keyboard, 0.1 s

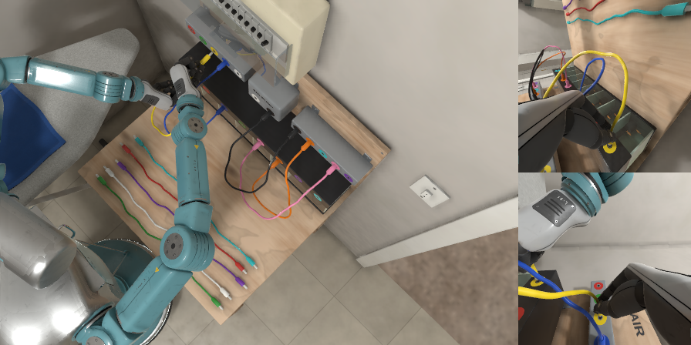R -157 1220 585, 41 58 71, -59 -42 69, 0, tips 14 39 126, 16 54 126, 6 44 67. L -241 1355 587, 38 59 72, -73 -29 62, 0, tips 15 -37 125, 17 -53 126, 7 -44 68. Base. Camera 1486, 0 97 24, 100 0 0

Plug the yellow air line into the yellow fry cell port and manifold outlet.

R> d1 L> d1 r1 w1
